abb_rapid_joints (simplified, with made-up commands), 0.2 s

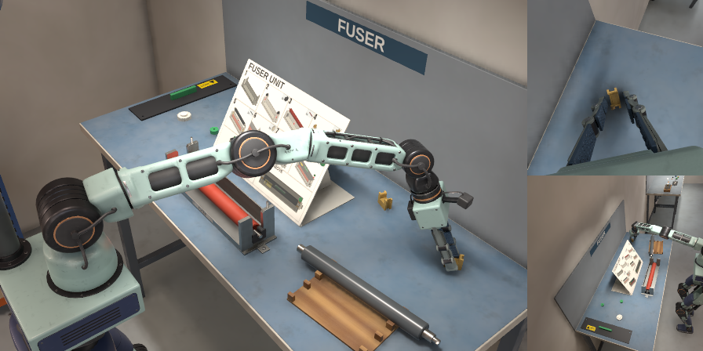R joints 11 80 -39 30 27 54 29, 755 -347 32, 24 -35 -91, -81 -58 0, 37. Torso joints 389. Base. Camera -149 -879 1013, 46 65 -61, 81 -59 -2
MoveAbsJ [11.5,79.8,-39.1,30.3,27.2,54.2,29.1], v10, fine, tool0;
g_MoveTo 36.7;
Set_torso [388.9];
Set_base [0.0,0.0,0.0];

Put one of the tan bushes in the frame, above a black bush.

MoveAbsJ [11.5,79.6,-38.9,30.6,27.3,53.9,28.4], v10, fine, tool0;
g_MoveTo 9.7;
Set_base [-0.1,-0.1,0.0];
